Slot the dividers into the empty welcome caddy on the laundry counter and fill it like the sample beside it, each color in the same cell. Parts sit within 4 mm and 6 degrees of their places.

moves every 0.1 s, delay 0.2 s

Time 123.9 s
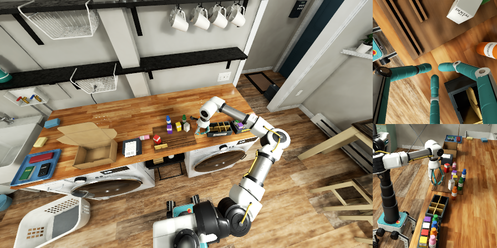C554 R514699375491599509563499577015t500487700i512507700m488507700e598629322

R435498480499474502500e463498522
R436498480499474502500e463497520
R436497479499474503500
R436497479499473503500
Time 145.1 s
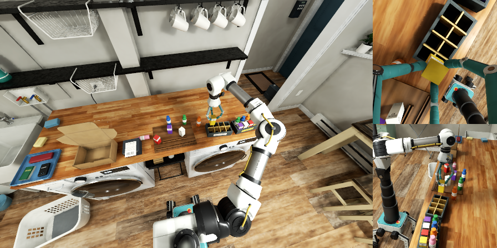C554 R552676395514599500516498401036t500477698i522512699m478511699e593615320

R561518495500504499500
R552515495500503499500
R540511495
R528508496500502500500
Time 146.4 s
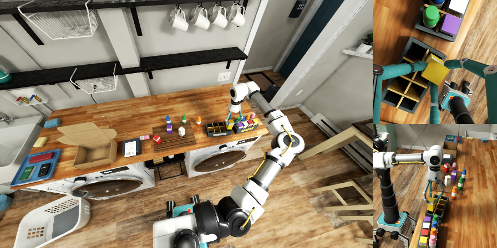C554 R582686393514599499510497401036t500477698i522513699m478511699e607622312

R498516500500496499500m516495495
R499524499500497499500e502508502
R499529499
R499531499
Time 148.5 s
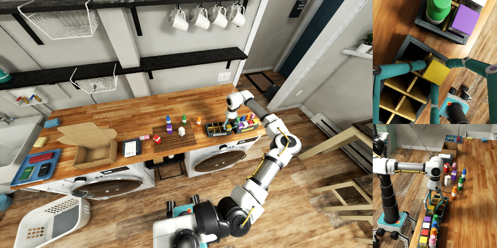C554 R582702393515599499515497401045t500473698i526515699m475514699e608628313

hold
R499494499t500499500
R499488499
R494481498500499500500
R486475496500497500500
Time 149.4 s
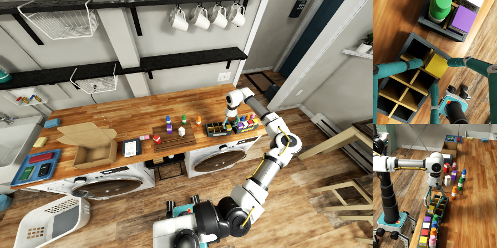C554 R577696393515599500518497402051t500468699i528516699m472516699e606625313

R421495484501487501500
R421496484501487501500
R421496484500487501500
R420497484500487501500e465490521
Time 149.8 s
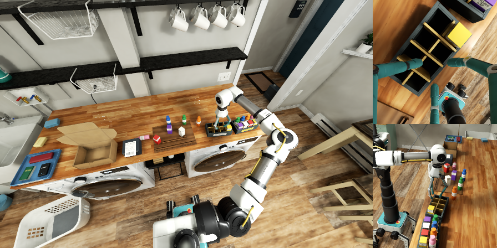C554 R556693389514599502531498405051t500468699i528516699m472516699e599621318

R420497484500487501500e462490521
R420497484501487501500e459489520
R420497483501487500500
R420497483501487500500
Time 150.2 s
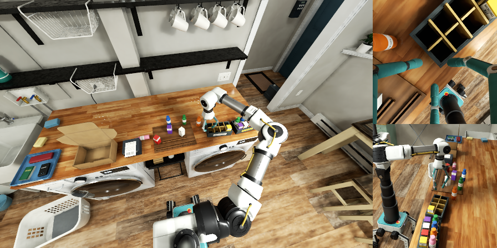C554 R529692385513599505545498411051t500468699i528516699m472516699e588617325

R420497484501487501500
R420497484501486501500
R421498484501486501500e446495516
R420497484501487500500
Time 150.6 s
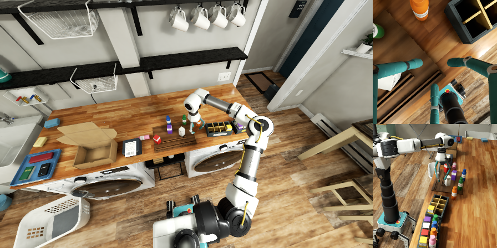C554 R505692380512599507557499418051t500468699i528516699m472516699e573615331

R420497484501487500500
R420497484501487500500
R420498484501487500500
R421499483502487500500
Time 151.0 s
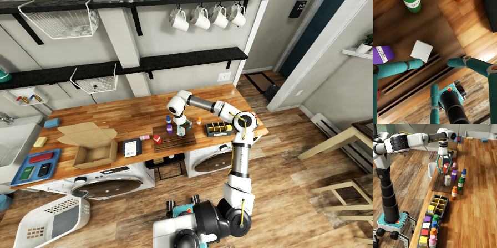C554 R484691377511599510567500426051t500468699i528516699m472516699e555613335

R422499484502487500500
R424500484502487500500
R430501485501488500500e440505495
R440502487501489500500
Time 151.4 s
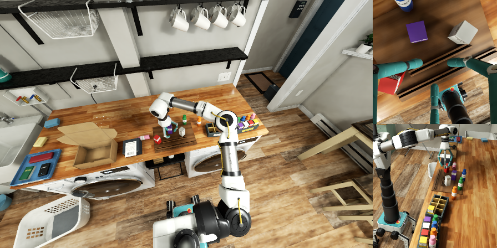C554 R461691373510599512576500435051t500468699i528516699m472516699e535614336

R453504490501491500500
R468505493501493500500
R481505495
hold
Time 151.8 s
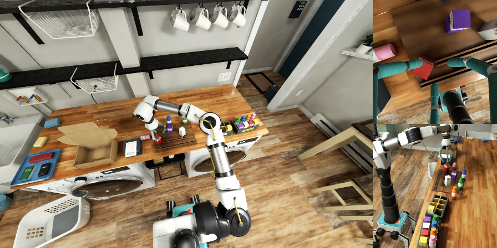C554 R444692370509599514583500444051t500468699i528516699m472516699e521616334

hold
hold
hold
R499506499
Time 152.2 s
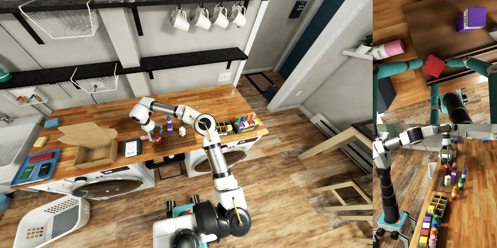C554 R440694369509599515585500447051t500468699i528516699m472516699e520616334

R499512499501499500500
R499519499
R499521499
R499520499
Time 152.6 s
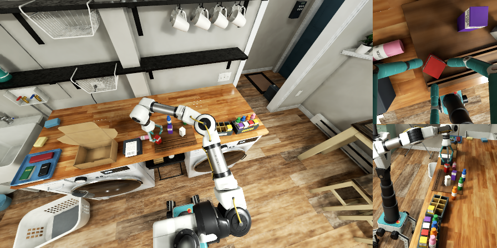C554 R440697369509598515585501447051t500468699i528516699m472516699e520618334

R499517499
hold
hold
hold
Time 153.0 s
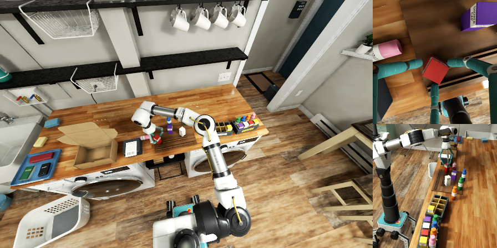C554 R440703370509598515585501447051t500468699i528516699m472516699e520620335

hold
Rt500502500i498499500m502499500
Rt500504500i496498500m504498500
hold
Rt500504500i496498500m504498500
Rt500503500i497498500m504498500
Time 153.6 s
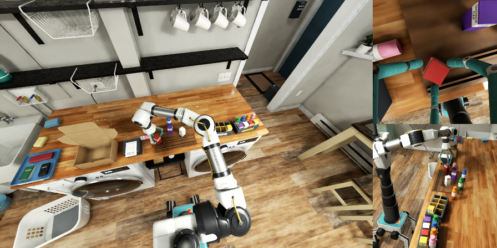C554 R440703369509598515585501447044t500472699i524514699m475514699e520620335

Rt500501500i496498499
Rt500504499i491495498m508496498
Rt500509498i486492496m513493496
Rt500509497i485493495m515492495
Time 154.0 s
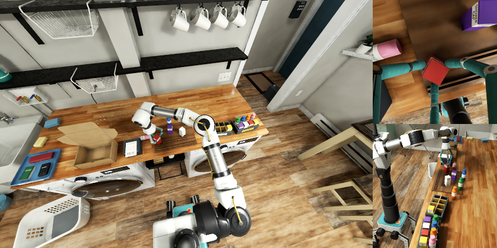C554 R440703369509598515585501447039t500475699i523512699m477513699e520620335

Rt500507498
Ri486494496
R499493498m515494496
R499484499
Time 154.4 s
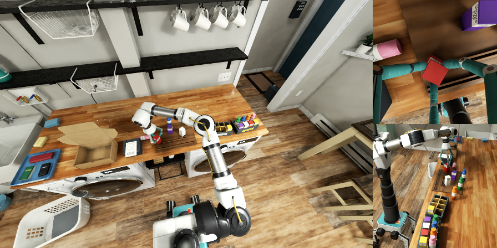C554 R440703369509598515585501447035t500478698i521510698m477511699e520620335

R499468499500498500500
R501453499500496500500
R509441500499493500500
R521438502499490499500
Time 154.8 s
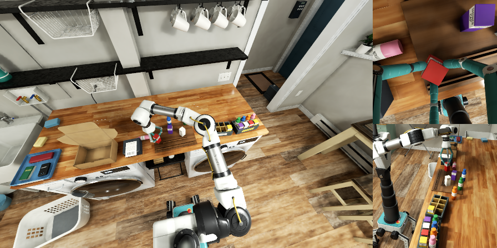C554 R440696369508598515586501449035t500478698i522510699m477511699e520618334

R539447505499489499500
R556460508499488499500
R569475511499489500500
R576486512498489500500e572494501
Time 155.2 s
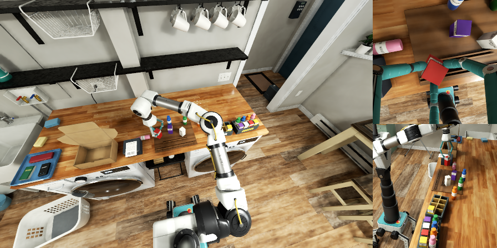C554 R452678372507599516591500460035t500478698i522510699m477511699e530610333

R578494512498490499500
R578498511499490499500
R577500511499490499500
R577502511499490499500i486495496m515495496
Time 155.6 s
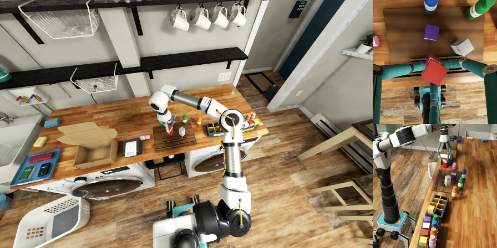C554 R472676375505599515595500469035t500478698i522510699m477511699e551608333

R577503511499490499500
R578503511499491499500
R578503511499491499500e564514482
R578503512499491499500e560514480
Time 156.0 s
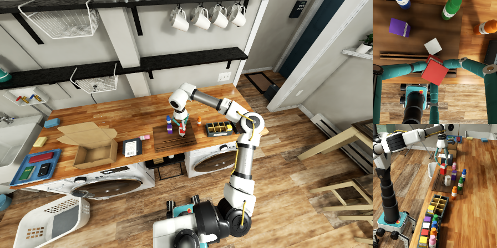C554 R496677379504599515598499479035t500478698i522511698m477512699e572612330

R577502512499491499500
R577503512499490499500
R577503512500491499500
R578503511500490499500
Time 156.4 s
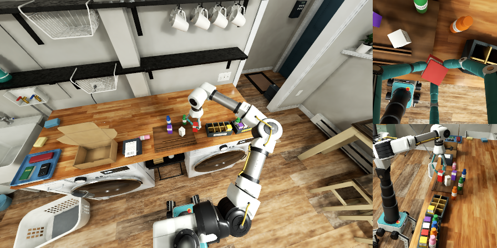C554 R522678383503599514599498490035t500478698i522511698m478512699e590616323

R578502511500491499500e545519473
R578502511499491499500e540518473
R575502511499491499500e535516474
R571503511499491499500
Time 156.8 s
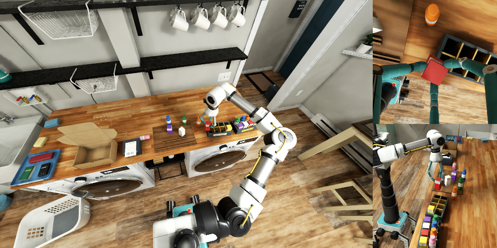C554 R543679387502599514600498498035t500478698i522511698m478512699e604622315

R563502509500492499500
R553501508500494499500
R538500505500495499500
R525500503
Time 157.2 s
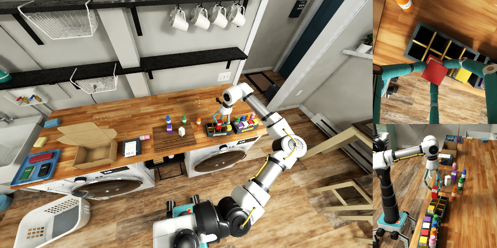C554 R564680391501599513600498508035t500478698i522511698m478512699e611627309

R513499501
R506499500i485496496m516495496
hold
hold
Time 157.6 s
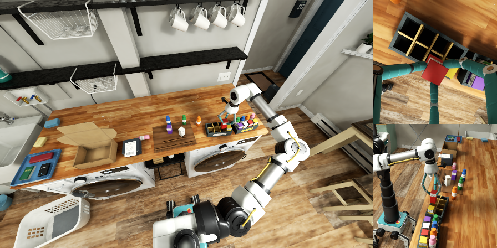C554 R569681391501599513599498510035t500478698i522511698m478512699e613628307

Rt500505499
Rm516495495
R499499498
R498504498501500500500
R498511499
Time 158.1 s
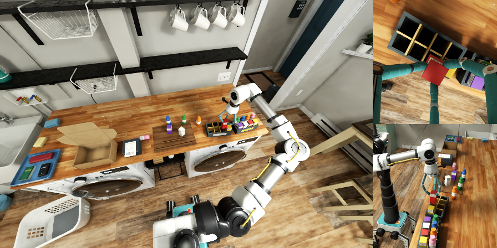C554 R570681391501599513599497510035t500478698i521511699m477512699e613628307

R497520499502501500500
R498527499
R498531498
R498533498m516496496
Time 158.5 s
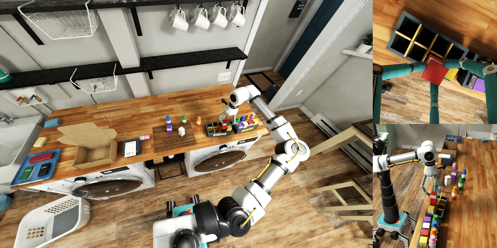C554 R569687392502599515600497509035t500478698i521511699m477512699e615630307

R499535498e505511498
R499534499
R499528499
R499521498m516495495
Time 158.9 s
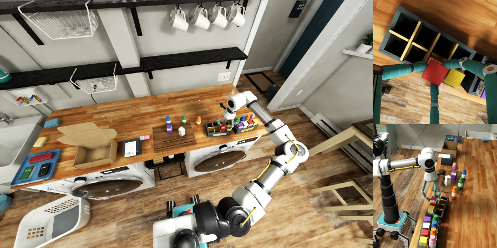C554 R569696392502599515600497509035t500478698i521511699m478512699e616633306

hold
R499505498
hold
hold
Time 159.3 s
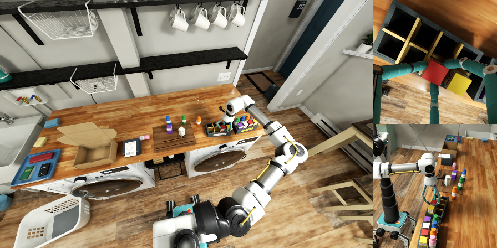C554 R569702392502599515600497509035t500478698i521511699m478512699e617635306

hold
Rt500504499i489497497m512497497
Rt500501500i496499499m504499499
Rt500499500i501500500m499500500
Rt500498500i501500500m499500500
Rt500498500i501501500m499501500
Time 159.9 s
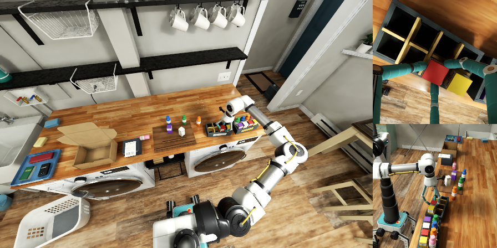C554 R569702392501599515600497509037t500478698i523512699m477513699e617635306

Rt500497500i501501500m498501500
Rt500495500i504503500m496503500
Rt500494501i504503500
Rt500495501
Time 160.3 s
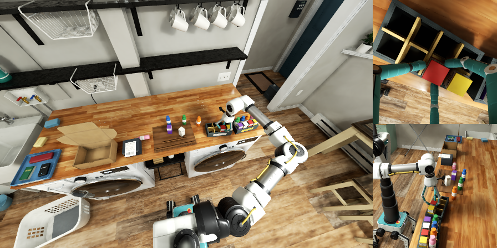C554 R569702392501599515600497509043t500474698i525513699m474514699e617635306

Rt500497501
R498497499t500498501i500501501m500501501
R498492499
R497485499
R491478498500497500500
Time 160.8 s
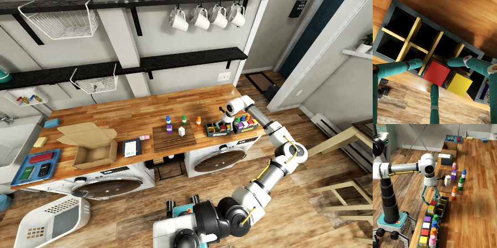C554 R569702392502599515600497509052t500468699i528516699m472516699e616635306

R481474497500494500500
R463477496500489500500
R445483496500486500500
R430490495500483501500e474487524
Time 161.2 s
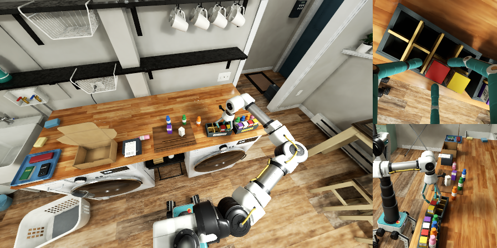C554 R565696391501599515599497513052t500468700i528516700m472516700e614633308

R423493495500482501500
R421495495500481501500
R421495494500481501500
R421497494500481501500
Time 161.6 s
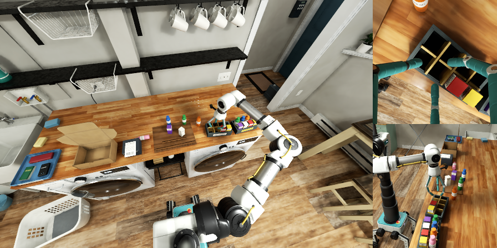C554 R546693391498599515596498529052t500468700i528516700m472516700e606628315

R421497494500481502500
R421498494500482502500e458494527
R421498494500482502500e456494526
R423499494501482502500
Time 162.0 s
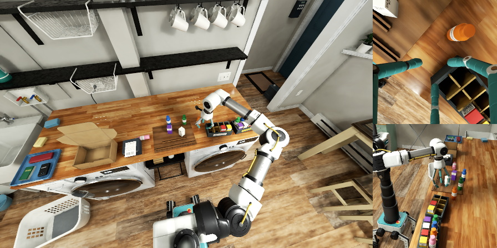C554 R523692389494599514588499547052t500468700i528516700m472516700e594626325

R427500495501482502500
R436501495501484502500
R447503496501486501500
R462504496501490501500
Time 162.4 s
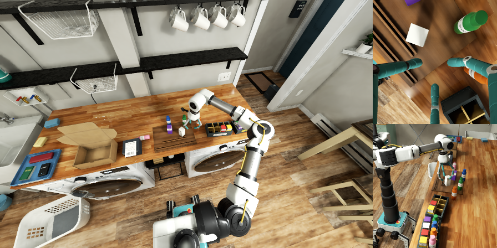C554 R498693388490599512576500565052t500468700i528516700m472516700e580625332

R475505497501493501500
R486504497
hold
hold
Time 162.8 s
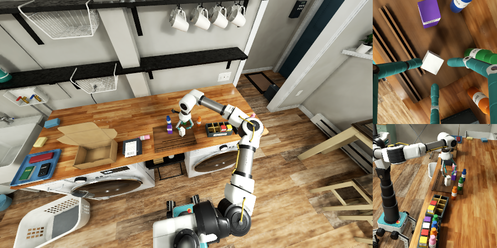C554 R488694387488599512570500571052t500468700i528516700m472516700e574626335

hold
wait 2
R500504499500499500500
R500509499
R500515499
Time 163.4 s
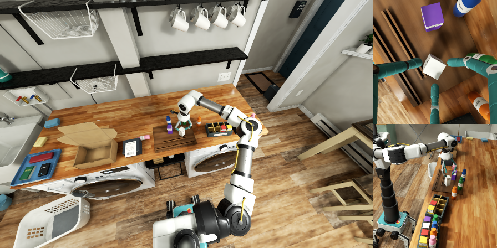C554 R487695387487598512570500572052t500468700i528516700m472516700e574626335

R500518499
R499517498
R499515498
hold
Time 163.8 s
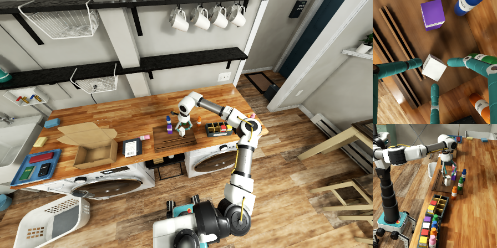C554 R488699388487598512569500572052t500468700i528516700m472516700e574629336

hold
hold
hold
hold
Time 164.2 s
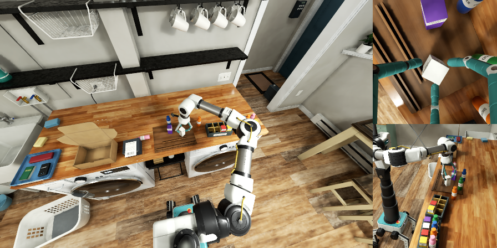C554 R488702387487598512569500572052t500468700i528516700m472516700e575630336

Rt500505500i495497500m505497500
hold
Rt500505500i495497500m505497500
Rt500502499i497498499m503498499
Rt500506498i492496497m508495497
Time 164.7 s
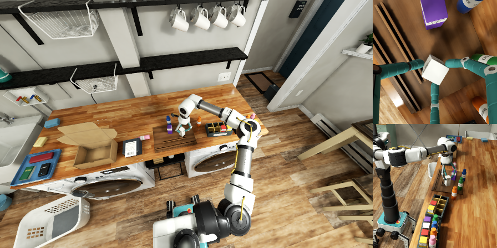C554 R488703387487598512569500572042t500473700i524513700m476514700e575630336

Rt500510497i486493495m514492495
Rt500511497i484492495m516492495
Rt500509498
R499496499
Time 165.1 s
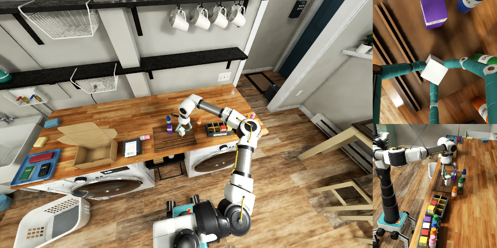C554 R488703387487598512569500572036t500477698i522511698m477511699e575630336

R499489499e500494498
R504480499500503500500
R513469499500508499500
R529465499499513499500
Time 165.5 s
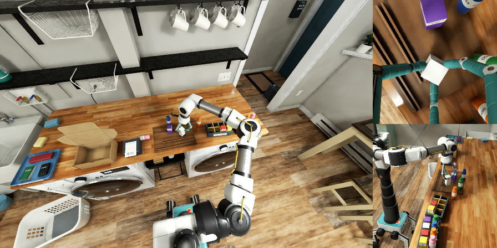C554 R488700387487598512569500572036t500477698i522511698m478511699e574628335

R547468500499517498500
R562474501499520498500
R571479502499521498500
R575482502499521498500e545497474
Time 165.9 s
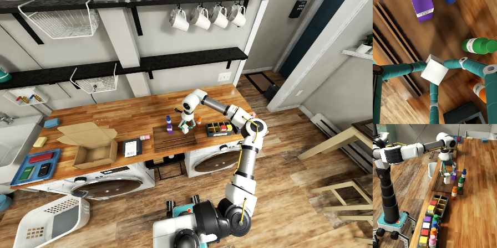C554 R502690388491599513581500558036t500477698i522511698m478511699e582624331

R575483501499520498500e544499473
R575484501499520498500i485494496m516494496e542500472
R575484501499520498500e540502472
R575486501499520498500e537503472
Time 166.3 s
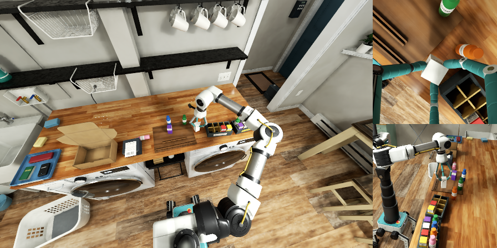C554 R522686389495599514591499542036t500477698i522511698m478512699e595623323

R572486501500520498500
R566488501500518498500
R556489500500515499500
R544491500500512499500
